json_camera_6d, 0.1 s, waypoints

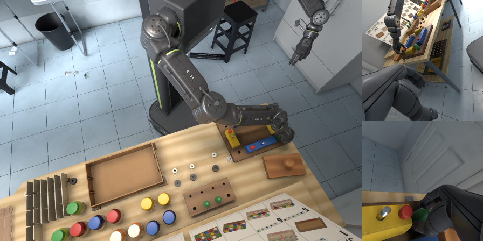R 465 79 896, 2 44 90, 91 36 -20, 18, tips 13 23 104, 20 53 105, 5 54 105, -9 36 47, -18 35 43. L 594 -327 1011, 2 44 90, 44 -81 39, 50, tips 13 -8 105, 20 -71 105, 5 -70 106, -8 -34 55, -18 -33 50. Base. Camera 845, -1 -44 -90
{"right": {"position": [0.465, 0.079, 0.896], "rotation": [0.412, -0.824, 0.390, 0.911, 0.363, -0.195], "gripper": 0.018, "thumb": [0.013, 0.023, 0.104], "index": [0.020, 0.053, 0.105], "middle": [0.005, 0.054, 0.105], "ring": [-0.009, 0.036, 0.047], "little": [-0.018, 0.035, 0.043]}, "left": {"position": [0.594, -0.327, 1.011], "rotation": [-0.898, -0.388, 0.206, 0.439, -0.812, 0.386], "gripper": 0.050, "thumb": [0.013, -0.008, 0.105], "index": [0.020, -0.071, 0.105], "middle": [0.005, -0.070, 0.106], "ring": [-0.008, -0.034, 0.055], "little": [-0.018, -0.033, 0.050]}, "base": [0.000, 0.000, 0.000]}

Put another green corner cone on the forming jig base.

{"right": {"position": [0.465, 0.079, 0.897], "rotation": [0.411, -0.820, 0.398, 0.911, 0.365, -0.189], "gripper": 0.020, "thumb": [0.013, 0.023, 0.104], "index": [0.020, 0.055, 0.105], "middle": [0.005, 0.054, 0.105], "ring": [-0.009, 0.036, 0.047], "little": [-0.018, 0.035, 0.043]}, "left": {"position": [0.594, -0.327, 1.010], "rotation": [-0.898, -0.388, 0.206, 0.439, -0.812, 0.385], "gripper": 0.051, "thumb": [0.013, -0.008, 0.105], "index": [0.020, -0.070, 0.105], "middle": [0.005, -0.070, 0.106], "ring": [-0.008, -0.034, 0.055], "little": [-0.017, -0.033, 0.050]}, "base": [0.000, 0.000, 0.000]}
